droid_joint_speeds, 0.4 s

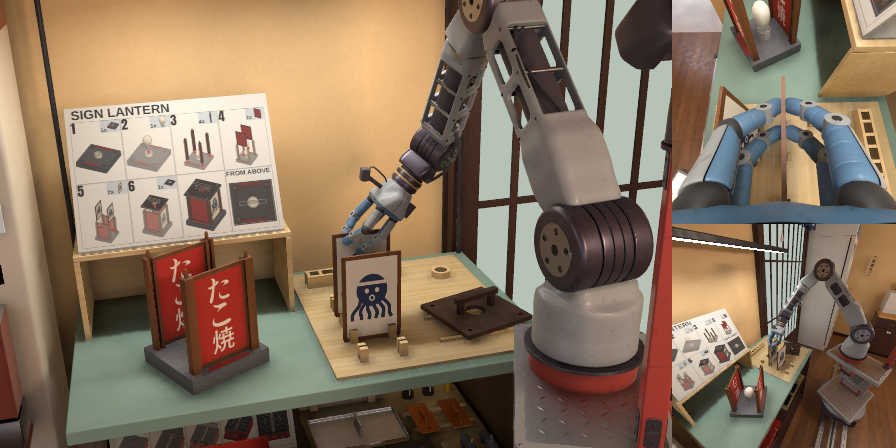R joints 59 36 113 66 47 -48, 663 -371 993, 62 27 -74, 42 -91 3, 0, tips 18 -7 146, 18 7 146, -18 7 146, -18 -7 146. Torso joints 483. Base. Camera 371 1147 1621, 20 -91 -36, -98 -20 -3

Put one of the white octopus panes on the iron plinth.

[-0.20, -0.36, 0.20, 0.28, -0.32, 0.15, 1.00, 0.000, 0.000, 0.000, 0.000, 0.000, 0.000, 0.000, 0.000, 0.000, 0.000, 0.000, 0.000, 0.000, 0.000, 0.000, 0.000]
